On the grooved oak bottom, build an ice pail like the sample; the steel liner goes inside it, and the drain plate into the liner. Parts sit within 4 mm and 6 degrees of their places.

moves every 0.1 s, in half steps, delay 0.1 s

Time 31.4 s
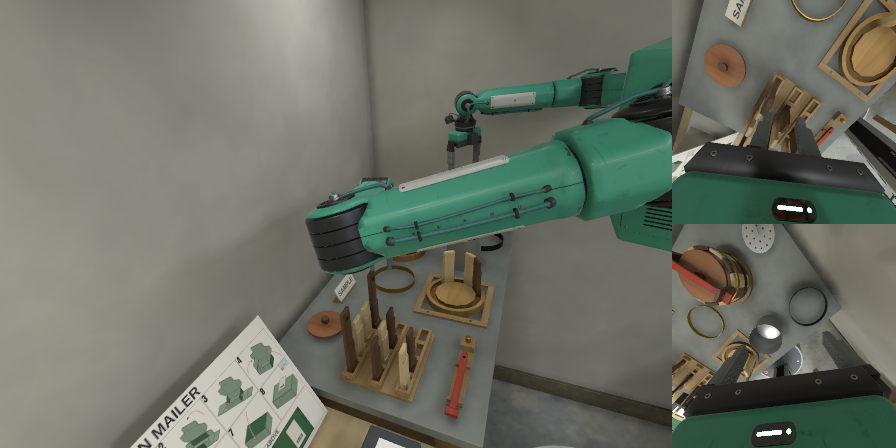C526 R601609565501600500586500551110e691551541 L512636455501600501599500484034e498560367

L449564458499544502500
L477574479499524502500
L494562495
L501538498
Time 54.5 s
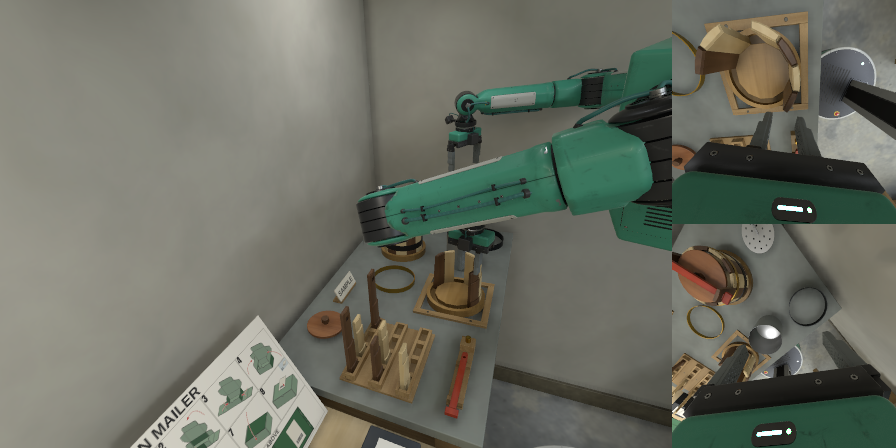C526 R601609565500600500586500551110e691551541 L577652470500600500580500439034e515574403

L440496456500408500500
L440496458500408500500
L439496457500408500500e479506431
L439496457499410502500
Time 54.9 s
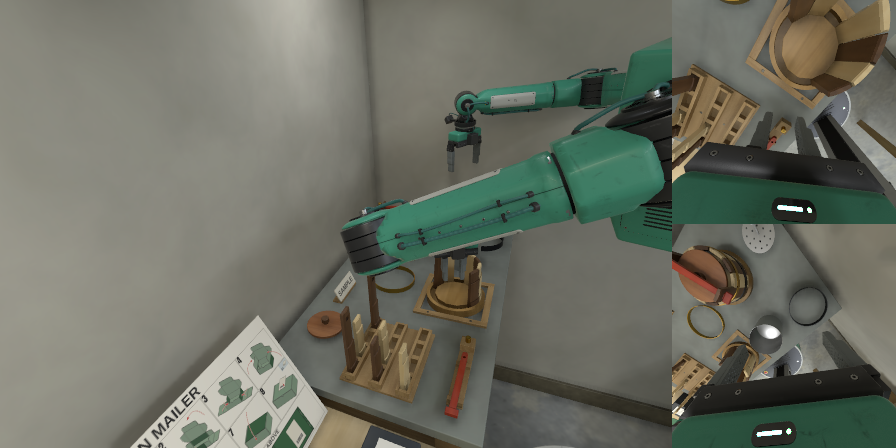C526 R601609565501600500586500551110e691551541 L563651461501600501600499507034e508577387

L440496456499408502500
L440496456500408500500
L440496456500408500500
L439496457500408500500
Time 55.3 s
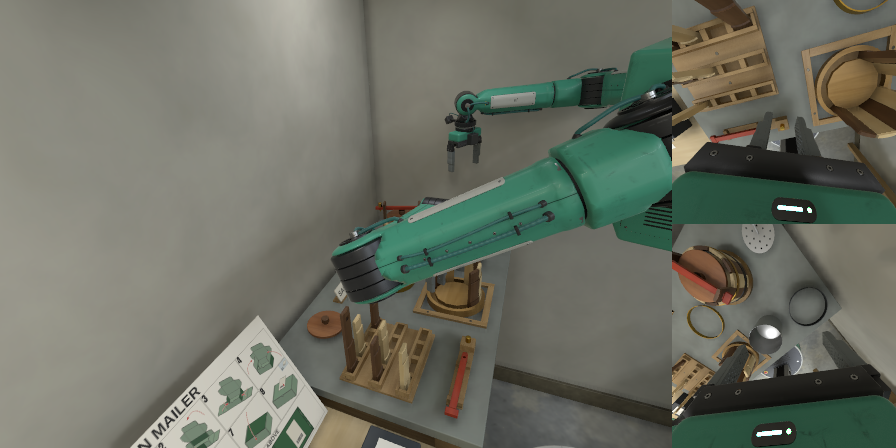C526 R601609565500600500586500551110e691551541 L549651452501600500572499570034e505578371

L439496457500408500500e493496438
L439496457499408502500
L440494458499408502500
L439496457500408500500
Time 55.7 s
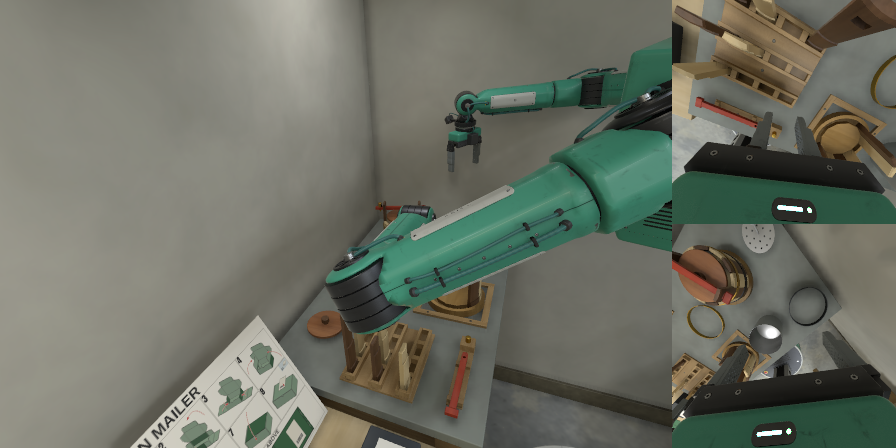C526 R601609565501600500586499551110e691551541 L535650443501600501509499600034e504578356

L439496457500408500500
L439496457500408500500
L440496458500410500500e500488455
L444498460499416502500
